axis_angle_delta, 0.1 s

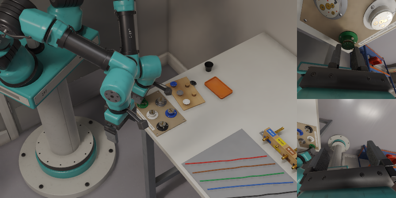R 675 -320 257, 0 0 -100, 0 -100 0, 94. L 539 -24 40, -26 -4 -97, 12 -99 1, 27. Camera 1308 -1092 1499, -37 55 -75, 85 53 -3

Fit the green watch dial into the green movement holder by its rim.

left position: 0.0 0.0 0.0; rotation: 0.11 -0.13 0.99 0.2; gripper: 2.0
